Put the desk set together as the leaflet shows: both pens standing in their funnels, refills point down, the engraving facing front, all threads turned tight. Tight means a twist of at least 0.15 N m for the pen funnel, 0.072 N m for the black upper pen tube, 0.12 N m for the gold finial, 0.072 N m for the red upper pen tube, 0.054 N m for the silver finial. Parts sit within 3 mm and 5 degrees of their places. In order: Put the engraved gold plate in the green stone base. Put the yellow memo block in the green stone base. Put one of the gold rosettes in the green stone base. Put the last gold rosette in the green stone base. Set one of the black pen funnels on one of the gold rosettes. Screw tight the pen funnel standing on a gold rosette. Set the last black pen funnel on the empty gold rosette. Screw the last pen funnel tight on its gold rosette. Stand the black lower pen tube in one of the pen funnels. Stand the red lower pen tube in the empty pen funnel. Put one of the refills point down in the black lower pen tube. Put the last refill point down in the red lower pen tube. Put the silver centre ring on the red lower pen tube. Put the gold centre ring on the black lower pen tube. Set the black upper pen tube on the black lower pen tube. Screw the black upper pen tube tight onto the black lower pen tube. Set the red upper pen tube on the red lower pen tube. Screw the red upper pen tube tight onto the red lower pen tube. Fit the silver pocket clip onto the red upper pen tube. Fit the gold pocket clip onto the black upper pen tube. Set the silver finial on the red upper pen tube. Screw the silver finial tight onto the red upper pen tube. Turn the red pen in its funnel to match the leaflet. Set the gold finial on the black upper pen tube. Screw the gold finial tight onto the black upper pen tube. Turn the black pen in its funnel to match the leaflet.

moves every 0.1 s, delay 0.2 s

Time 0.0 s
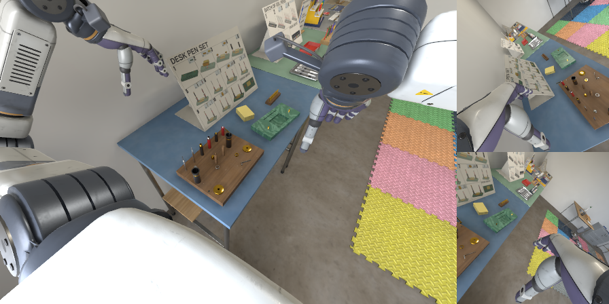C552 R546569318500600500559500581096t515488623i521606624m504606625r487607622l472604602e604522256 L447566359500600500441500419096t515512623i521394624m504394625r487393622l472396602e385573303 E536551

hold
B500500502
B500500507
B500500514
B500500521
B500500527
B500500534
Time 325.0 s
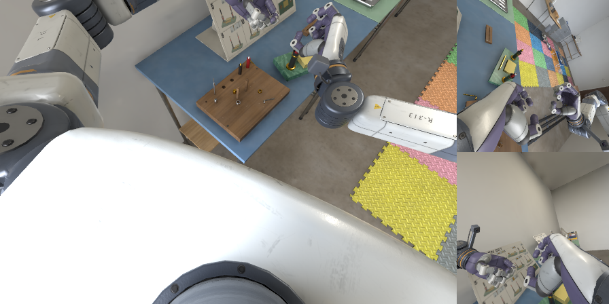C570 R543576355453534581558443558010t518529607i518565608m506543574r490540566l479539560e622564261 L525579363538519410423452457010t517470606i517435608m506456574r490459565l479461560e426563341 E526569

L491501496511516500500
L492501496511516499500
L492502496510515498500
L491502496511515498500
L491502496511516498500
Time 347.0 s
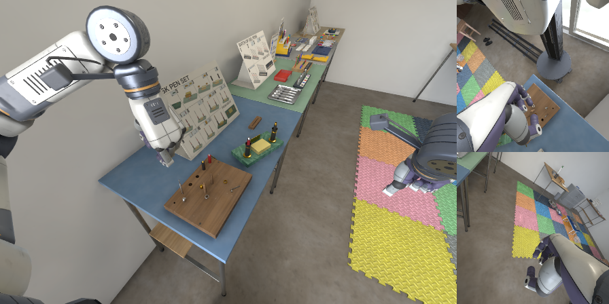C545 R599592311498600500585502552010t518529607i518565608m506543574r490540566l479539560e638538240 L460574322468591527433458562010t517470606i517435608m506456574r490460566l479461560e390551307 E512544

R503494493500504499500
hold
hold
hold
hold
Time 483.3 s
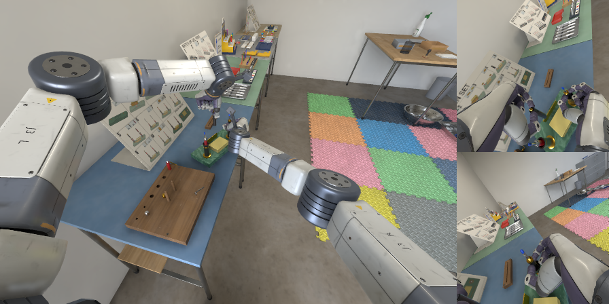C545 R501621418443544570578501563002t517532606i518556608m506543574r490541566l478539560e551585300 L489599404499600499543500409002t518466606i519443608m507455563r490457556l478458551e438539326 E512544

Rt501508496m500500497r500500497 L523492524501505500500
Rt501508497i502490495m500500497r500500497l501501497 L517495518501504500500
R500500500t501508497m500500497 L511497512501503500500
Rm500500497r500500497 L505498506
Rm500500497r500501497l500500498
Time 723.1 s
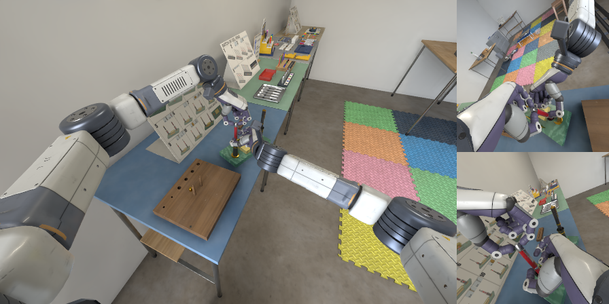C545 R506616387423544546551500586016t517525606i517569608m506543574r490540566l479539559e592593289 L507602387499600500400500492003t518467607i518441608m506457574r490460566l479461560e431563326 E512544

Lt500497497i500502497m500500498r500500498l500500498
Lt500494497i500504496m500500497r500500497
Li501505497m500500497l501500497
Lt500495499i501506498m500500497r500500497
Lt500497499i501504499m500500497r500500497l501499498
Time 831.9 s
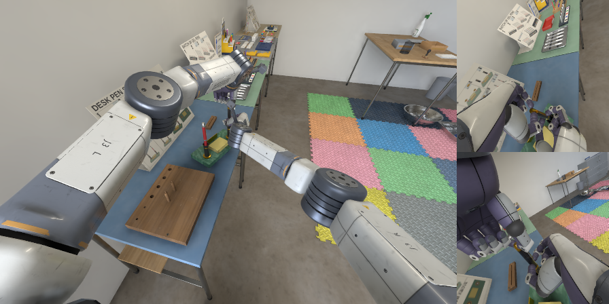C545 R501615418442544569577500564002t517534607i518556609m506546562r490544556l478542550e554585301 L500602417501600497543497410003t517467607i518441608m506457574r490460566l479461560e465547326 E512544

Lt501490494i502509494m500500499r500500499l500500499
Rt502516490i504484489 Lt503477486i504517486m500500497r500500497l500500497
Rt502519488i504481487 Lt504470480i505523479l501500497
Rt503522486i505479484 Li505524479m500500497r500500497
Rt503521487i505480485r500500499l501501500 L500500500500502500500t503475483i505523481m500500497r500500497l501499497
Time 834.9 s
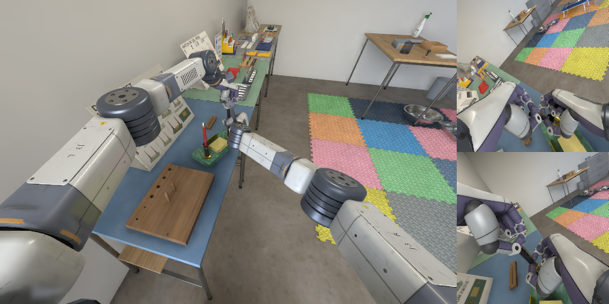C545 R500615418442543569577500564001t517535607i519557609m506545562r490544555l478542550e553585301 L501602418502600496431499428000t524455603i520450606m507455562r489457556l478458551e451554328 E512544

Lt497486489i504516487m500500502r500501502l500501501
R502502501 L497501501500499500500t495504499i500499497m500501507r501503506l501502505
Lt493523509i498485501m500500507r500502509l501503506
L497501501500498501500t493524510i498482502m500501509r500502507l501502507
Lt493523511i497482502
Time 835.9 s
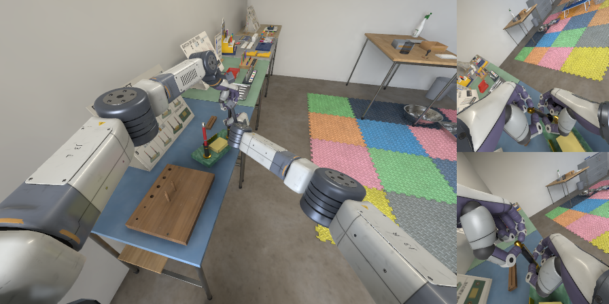C545 R500615418442543569577500564000t518536607i519557609m506545562r490544555l478542550e553584301 L501602417502600496433499426007t518470606i519440604m507456574r490460565l478461559e448554328 E512544

L497500503500464502500i497486505
L497500504500459501500i497486506e508481499
R500502499 L496501504499456502500i496486506e524482498
L495501504499453502500
L494501504499453503500i496486506
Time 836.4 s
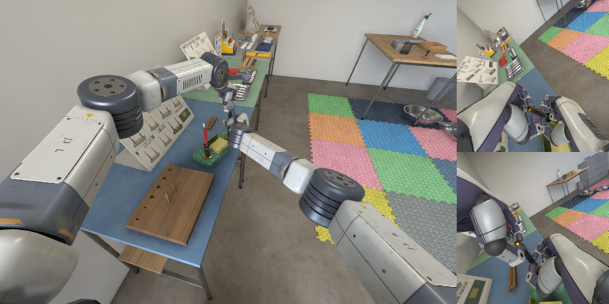C545 R500615419442543569577500564000t517536606i519558609m506545562r490544555l478542550e553584301 L501602417503600496484497401008t518469606i518437605m507456574r490460566l478461559e449545328 E512544

L493502503500459503500i496486506
L494502503500476502500
Li496486506
hold
hold
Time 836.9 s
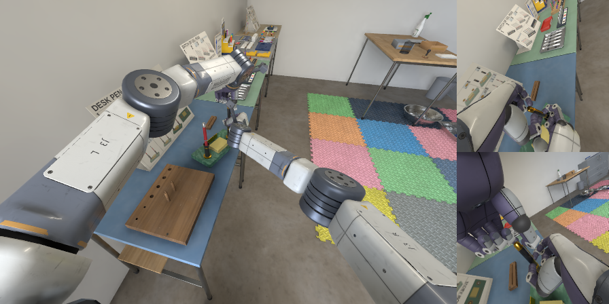C545 R500615418442543569577500564000t517536607i519558609m506545562r490544555l478542550e552584301 L501601417503600497544496410008t518469606i518436607m507456574r490460566l478461559e466547326 E512544

Li496487506
hold
L492503504t500495500i498494503
L488504506500498501500i499497501
L486504507499497501500i500498501
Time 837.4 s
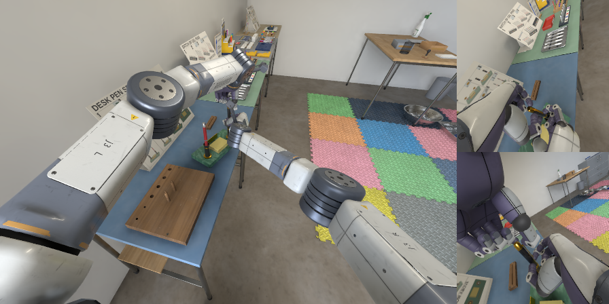C545 R500615418442543569577500564000t517536607i519558609m506545562r490544555l478542550e553584301 L501601417503600496544496410008t518469606i518437607m507456574r490460566l478461559e466547326 E512544

L488503505
hold
Lt500499500
L491501503t501496497i500503501m500500499r500500499
Lt502485490i502512495m500500497r500500497l501499498
Lt504476481i504519488
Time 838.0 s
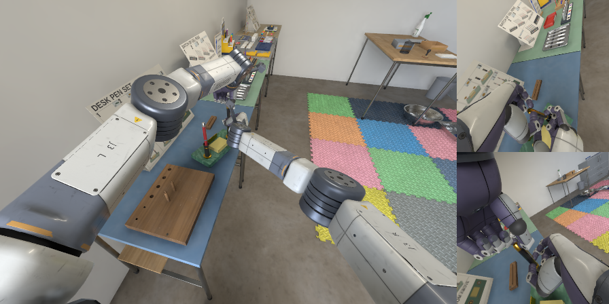C545 R499615418442543569576500564000t517536607i519557609m506545562r490544555l478542550e552584301 L500602418503600496546495411000t518464606i519442604m507456574r490460566l478461559e467548325 E512544

Rt505526480 Lt504473479i504519487m500500497r500500497l501499497
Lt504470478i505521486m500500497r500500497
L493501502500502500500m500500497l500500498
L493501503501510500500t504471477m500500497r500500497l500500498
L492502503501518500500i505521484m500500497l500500498
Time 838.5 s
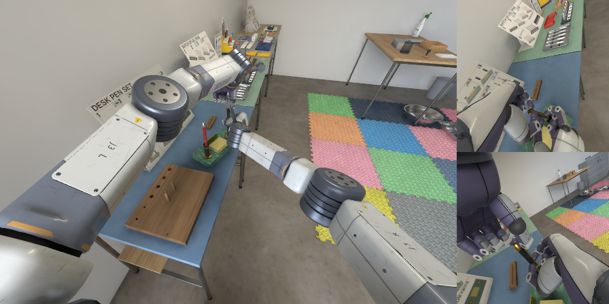C545 R499615418442543569577500564000t517536607i519557609m506545562r490544555l478542550e553585301 L499602418503600495545495411000t518465607i519445605m507456570r490460562l479460556e467548326 E512544

L492502503501521500500
L492502503501521500500t504470476m500500497r500499497l500499498e472493503
L492502503501521500500
L492502504501522500500m500500497l500499498
L492502504501522499500
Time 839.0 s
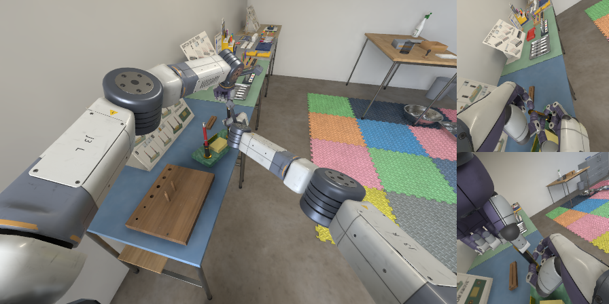C545 R500615418442543569577500564000t517536607i519557609m506545562r490544555l478542550e552584301 L500602418502600496513495401000t518465608i519445606m507456566r490459558l478460553e453545327 E512544

L492502504501519499500m500499498r500499499l500499498
L492502504501510500500
hold
Lr500498499
hold
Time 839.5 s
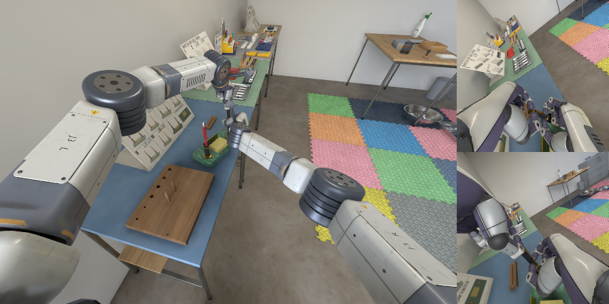C545 R500615418442543569576500564000t517536607i519557609m506545562r490544555l478542550e552584301 L500602418503600496483496402000t518465608i519445606m507455563r490458556l478458551e447547328 E512544

L492502504500503501500
L493502504501511500500
L493502504501519500500
Rt504526481i507472473 L492502504501522500500
L493502504501523499500
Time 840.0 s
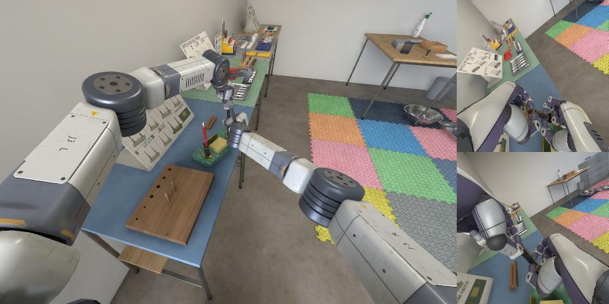C545 R499615418442543569577500564000t517536607i519557609m506545562r490544555l478542550e552584301 L500602418503600496471497404000t518465608i519445606m507455563r490457556l478458550e446549328 E512544

L493502504501523499500
L493502504501520500500
L493503504501511500500
hold
hold
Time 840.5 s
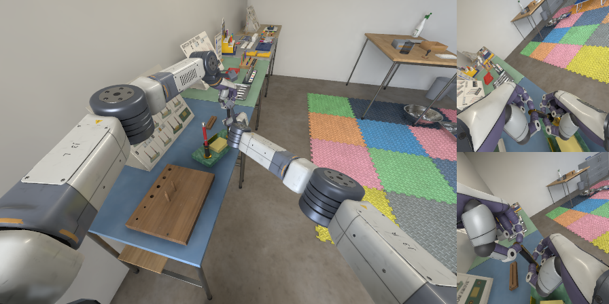C545 R500615418442543569577500564000t517536607i519557609m506545562r490544555l478542550e552584301 L500602418503600495437498423000t518465608i519445606m507455563r490457556l478458550e450554328 E512544

L499501501500500500500
hold
hold
hold
hold
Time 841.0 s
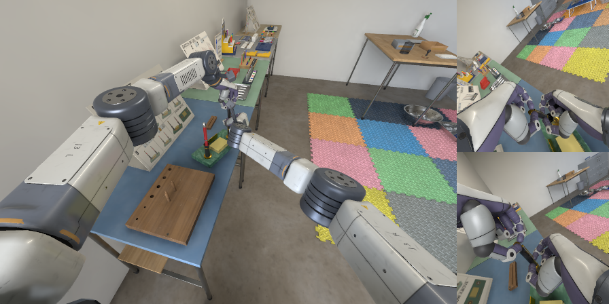C545 R500615418442543569577500564000t517536607i519557609m506545562r490544555l478542550e553585301 L501602417503600495436498424000t518465608i519445606m507455563r490457556l478458550e450554328 E512544

L500501501500500500500
hold
hold
hold
L500501501500500500500
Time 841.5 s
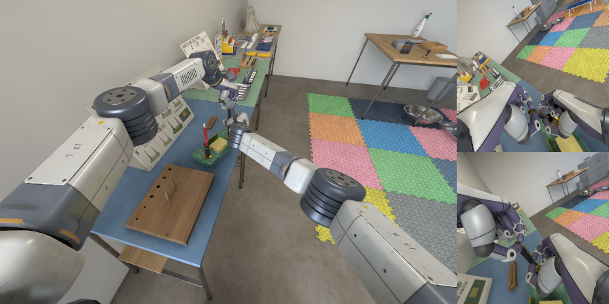C545 R500615418442543569577500564000t517536607i519557609m506545562r490544555l478542550e553585301 L501602417504600495435498424000t518465608i519445606m507455563r490457556l478458550e450554328 E512544

hold
hold
hold
hold
Lt502483489i503512492
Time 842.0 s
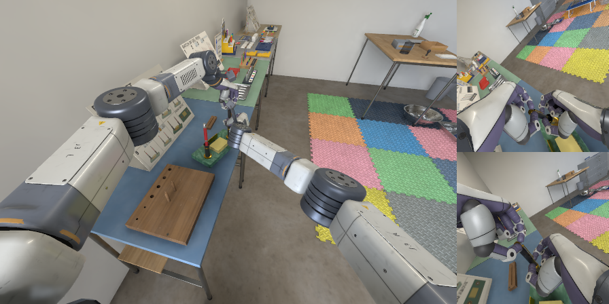C545 R500615418442543569577500564000t517536607i519557609m506545562r490544555l478542550e553585301 L501602417504600494435498424000t518465608i519445606m507455563r490457556l478458550e450554328 E512544

Lt501500500i500501500
Lt500502500i500498500
Lt500504500i500496500
Lt499509500i498489501m500501503r500501502l500501501
Li498487502m500501507r500504504l501502505
L499499501t499504499i497486503m500502507r500501505l500501504
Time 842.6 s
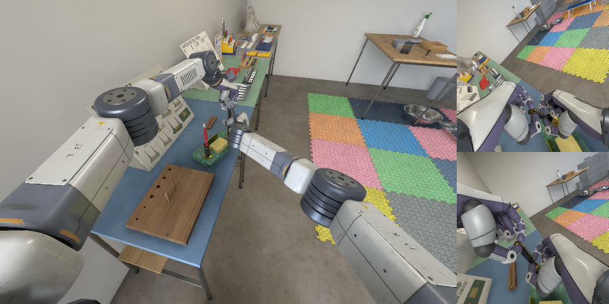C545 R500615418442543569577500564000t517536607i519558609m506545562r490544555l478542550e553585301 L501602417504600494435498424005t518469608i519443605m507455563r490457556l478458551e450554328 E512544

Lt500499498i498487503m499501507r500501503l501502506
Li498487504m499500505r500500506
Rt504525482i507471472 Li498486504m500500502l501501504
Li497486505m500499502r500501505
Li497485505
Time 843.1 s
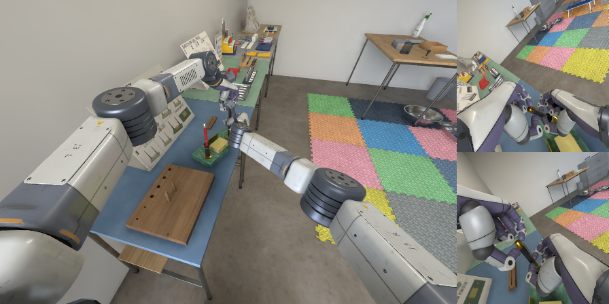C545 R501615418442543569577500564000t518536607i519558609m506545562r490544555l478542550e553585301 L501602417504600494435498424010t518472606i518438605m506457573r490460564l479461558e449554328 E512544

Li497487504l500500501
Rt503522486i506473477m500501500 Li501505499m500500501
Rt503520487i506475478 Li502510498
Ri506475479
Rt502516491i505478483m500500499l500501500
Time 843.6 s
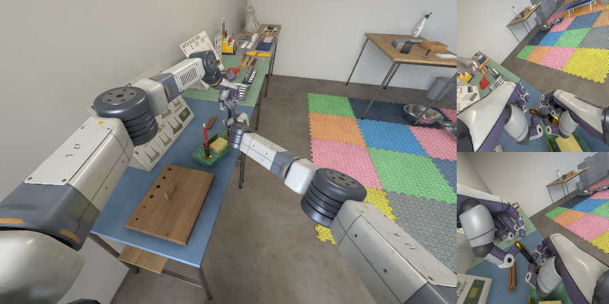C545 R500616418442543569577500564001t518536607i519557608m506545562r490544555l478542550e553585301 L501602417504600495435498424014t518472606i517430609m506457574r490460566l479461560e450554328 E512544

Rt501514492i504480485 Lt500499501i500504500
R501500500t502518490i505479483m501500500 L496501502501499501500t500499500
Rt503521488i506477481m500500501 L491501505i500501500
R501500501l501499500 L492501504501499501500t500497498i501505498m500500499r500500499l500500499
L497501502500499501500t500499500i500501500m500499500r499500500l501500500
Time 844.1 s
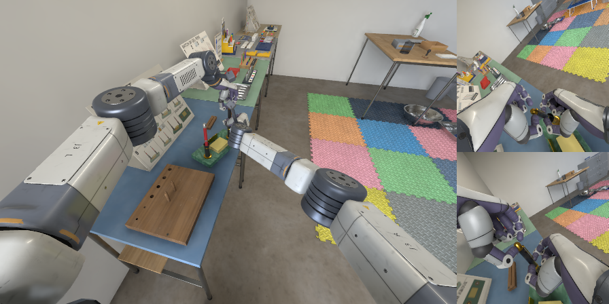C545 R501616418442543569577500564002t518534607i519556608m507545561r490544555l478543550e554585301 L500602418503600496436498423010t518471606i518436608m506457574r490460566l479461560e449554328 E512544

Rt503524485i506476478 Lt500497499i501505498m500500499r500500499l500500499
Rt503527482i507474475l500500501 L501500500500499500500t500500501i500498501m500500501r500499500l500500501
Rt503528481i507473474 L503499498
Rt503525484i506475477 L505498497500498500500
Rt502521488i505478481m500500499r499501499l500501499 L504498498500486500500
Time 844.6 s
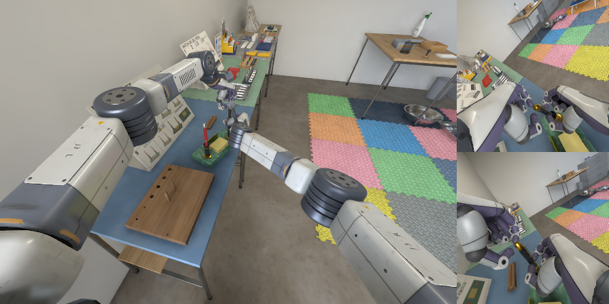C545 R501616418442543569577500564002t518534607i519556608m506545562r490544555l478542551e554585300 L499602418502600496437498422007t518469606i518437608m506457574r490459566l479461560e449554328 E512544

Rt501517491i504481485m500501498r499501498 L501499499499472501500r500501500
Rt500513494i503484488m500500499r500500499 L499500499499465502500
L500500499499459502500e509482498
L501500499499455502500
L500499500499457502500
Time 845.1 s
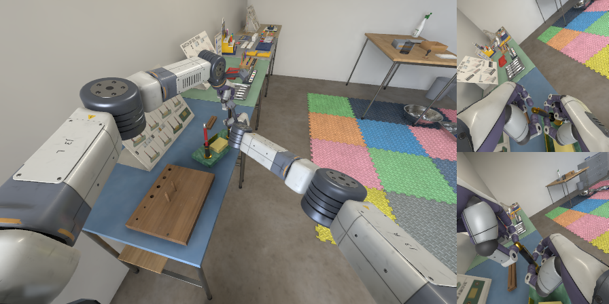C545 R501616418442543569577500564002t518534607i519556608m506546561r490544554l478543550e554585301 L500602418502600495483496402008t518469606i518436608m506457574r490460566l478461560e447548328 E512544

Rt501513494m500500501r500500501l501499501 L500500500500460502500
L500500500499463502500
L500500499499475501500
Rt501514493i503483487m500500501 L501501498
hold
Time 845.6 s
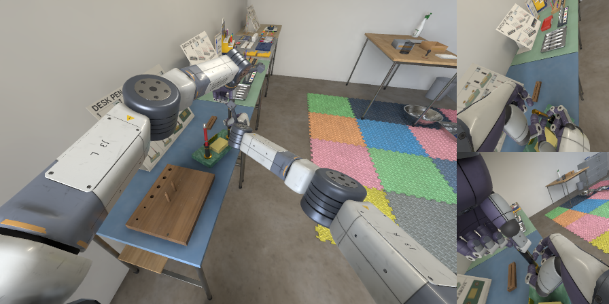C545 R501616418442543569577500564002t518534607i519556608m506545562r490544555l478542550e553585301 L499601418503600496548495412008t518470606i518436608m506457574r490460566l478461560e467549325 E512544

Rt501516492i503482486
Ri504482486
hold
hold
hold
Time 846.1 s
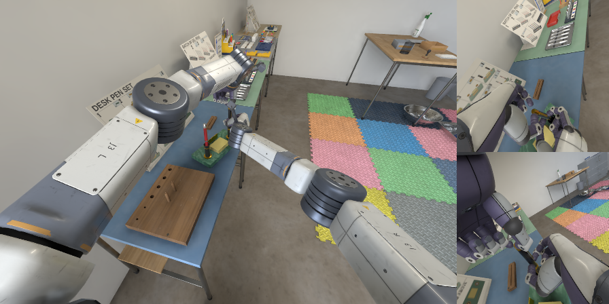C545 R501616418442543569577500564002t517534607i519556608m506545563r490544555l478542551e553585300 L499602417502600496549495413008t518470606i518436608m506457574r490460566l478461560e468549325 E512544

L502501500500500501500i500504500
L504501499i500505500
Li500505500
Li501505500
Li501505500
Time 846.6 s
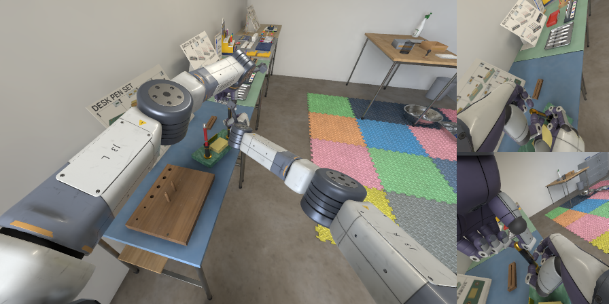C545 R501616418442543569577500564002t517534607i519556608m506545563r490544555l478542551e553585300 L500602417501600496549496413006t518470606i518440608m506457574r490460566l478461560e470550325 E512544

Li501505500
Lt500497499i500503498l500500499
Lt501488495i502510493m500500497r500499498l500500498
R500500500 Lt502482491i503514489r500500497l501500497
Lm500500497
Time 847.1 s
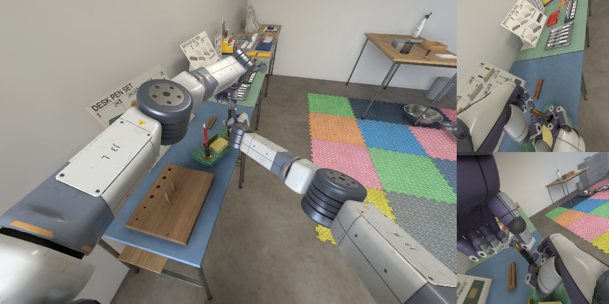C545 R501616418442543569577500564002t517534607i519556608m506545563r490544555l478542551e554585300 L500602417501600496549496413002t518468606i520445608m506457574r490460566l478461559e470550325 E512544

Rt502518490i505481485 Lt501487494i501514492m500500497r500500497l501499497
L500500500500501500500i502514491m500500497r500500497
L500500501500509500500t502484491i504517488m500500497l501500498
L500501501500518499500t502487493i503514490m500500497r500500497l500500498e470488506
Rt502519489i505480484 L499501501500522499500t502485492i503516489m500500497l500500498
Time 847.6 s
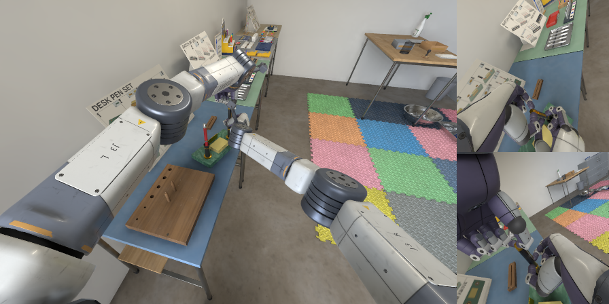C545 R501616418442543569577500564002t517534607i518556608m506545563r490544555l478542551e553585301 L500602417501600496544496410001t518466606i519444609m506456569r490460561l479460555e467549325 E512544

Rt503522486i506478481 L499500500500523499500t502483490i504518487m500500497r500500497l500500498
Rt503525484i506476479 L500501500501524499500t501480487i504520484m500500497r500499498l500499498
Rt503526482i506475477 L501501501501524499500t501477485i505522482
Rt504528479i507473475 L500501501500523498500t501475482i506524479m500499498r499499499
L500501500500522498500t502472480i507526477r499499499l500499499
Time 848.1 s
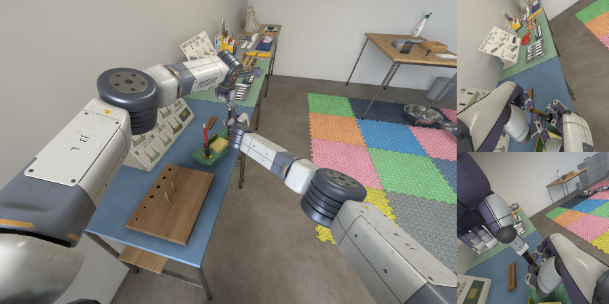C545 R501616418443543569577500564002t518534608i519556608m506545563r490544555l478542551e554585301 L500602418500600496503496400001t520466607i519444609m506456564r491459558l479460552e452546327 E512544

L500501500500515499500m500499499
Lr500499499l500499499
Lt501473479i507527476r500499499
hold
L499501500500501500500
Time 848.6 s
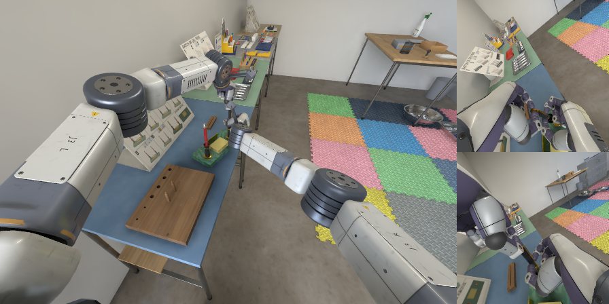C545 R501616418443543570577499564002t518534607i519556608m506545563r490544555l478542551e553585301 L501602418501600496481496402001t520466607i518444609m506455563r490458556l478458551e448548328 E512544

L499501500500509500500
L500501501500518499500
L500502501500523499500
L500502500500524499500
L501502500500524499500
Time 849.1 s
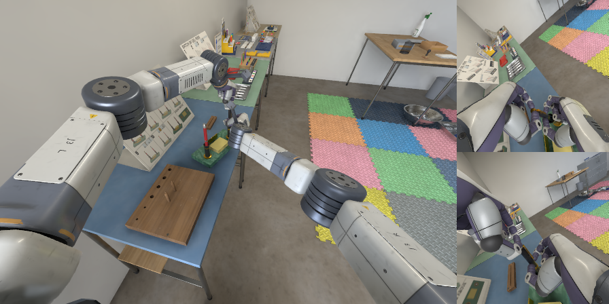C545 R501616418443544570577499564001t518535607i519556608m506545563r490544555l478542551e553585301 L501602418501600496460497408001t522465607i518444609m506455563r490458556l478458551e446551328 E512544

L501501500500522499500
L501501499500515499500
hold
hold
hold
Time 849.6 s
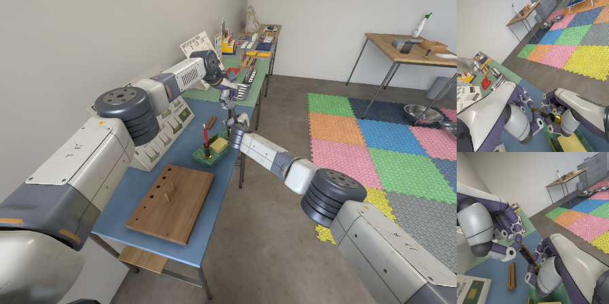C545 R501616418443543570577499564001t518535607i519556608m506545563r490544555l478542551e554585300 L501602418501600496435498424000t524465607i518444609m506455563r490458556l478458551e451554328 E512544

R499499500 Lt497484490i504518488
R498499500 Lt499498499i500502499
L500501500500499500500t500502500i500498500
Lt500504500i499496500
L500501500500499500500t500508501i499491499m500501502r500501502l500501501
L500500500500497500500t496506500m500501506r500501504l501502503
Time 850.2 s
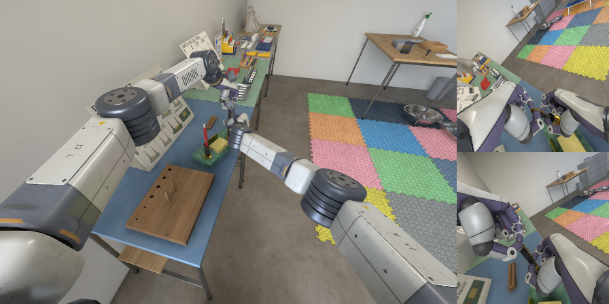C545 R501616418443543569577500564001t518535607i519557608m506545563r490544555l478542551e553585300 L501602418501600496435498424002t524466606i518443609m506455563r490458556l478458551e450554328 E512544

L500500500500485501500t495502500i500496499m500502507l501502506e488492499
L499499500500471501500t495498500m500501507r500501506l500500504
L498499499500464501500t497498500i500501500m500500505r500501505l500501502
L499499499500460501500m500499504r500501504l500500502
L500500500499456502500t499499500e525486497
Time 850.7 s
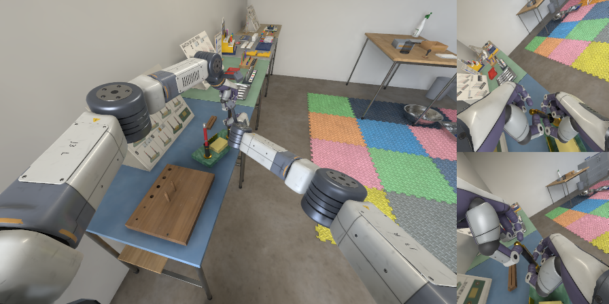C545 R500615418442543569577500564001t518535607i519557608m506545563r490544555l478542551e554585300 L501602418501600496454497411010t520471607i518436608m506457570r490459561l479460556e447551328 E512544

L501500500499457502500r500500502
L501499499500461502500l500500502
L500500499499464502500
L500500499499477501500
L501500498500491500500
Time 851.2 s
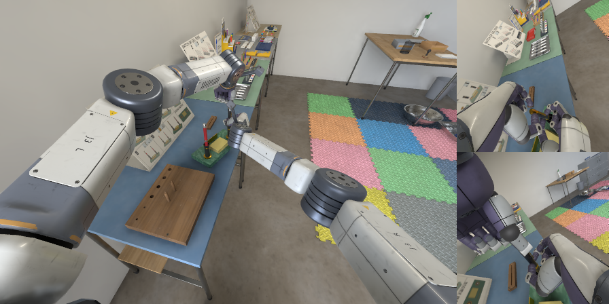C545 R500615418442543569577500564001t518535607i519557608m506545563r490544555l478542551e553585301 L500602417501600496533496406008t518470607i518436608m506456574r490460566l478460558e464548326 E512544

hold
Rt502524483i506474478
Rt502522485i506476481
Rt502525483i506474478
Rt502522486i505476481m500500499
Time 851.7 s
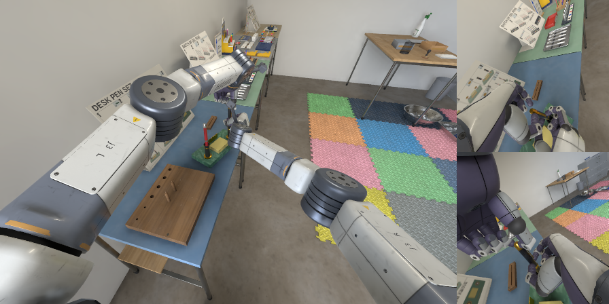C545 R501615418442543569577500564001t518535607i519557608m506545563r490544555l478542551e554585301 L500602417502600497546496411008t518469607i518436608m506456574r490460566l478460559e467549325 E512544

Rt502518489i505479484m500500498r499501499l500501499
Rt501513492i504483488
Rt500513493m500500499r500500499
Rt501513493i504484489m500500501r500499500 Lt500495500i501505500
hold
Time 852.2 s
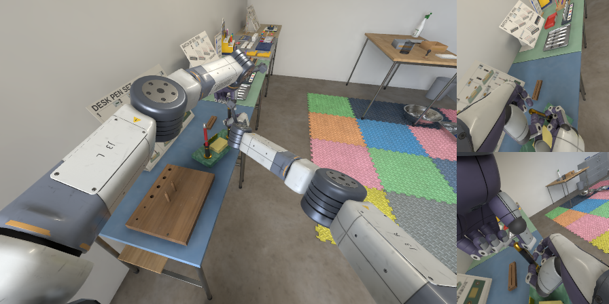C545 R501615418442543569577500564002t517534607i518556608m506545561r490544555l478543550e554585301 L500602417502600496546496411008t518469607i518436608m506456574r490460566l478460559e467549325 E512544

Rr500500501l500499501 L499500500i501505500
Lt499503499i500505500
Li500505500
Li500505500
Lt500495498i501505497
